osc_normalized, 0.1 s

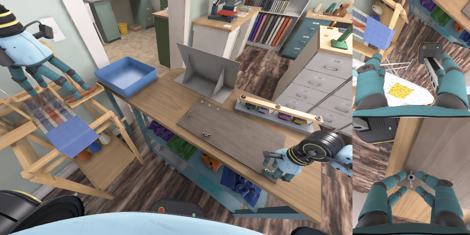R 316 -370 47, 0 0 -100, 99 -11 0, 18, tips 18 -17 131, 19 17 131, -19 17 131, -19 -17 131. L 362 359 363, 0 0 -100, 0 -100 0, 112, tips 19 66 131, 19 -66 131, -19 -66 131, -19 66 131. Base. Camera 127 8 578, 62 7 -78, 11 -99 0

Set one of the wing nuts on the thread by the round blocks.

[-0.002, -0.001, -0.022, 0.000, 0.000, 0.000, 0.85, 0.000, 0.015, 0.000, 0.000, -0.017, 0.000, 0.000, -0.012, 0.000, 0.000, 0.013, 0.000, 0.000, 0.000, 0.000, 0.000, 0.000, 0.000, -1.00, 0.000, 0.000, 0.000, 0.000, 0.000, 0.000, 0.000, 0.000, 0.000, 0.000, 0.000, 0.000, 0.000, 0.000, 0.000]
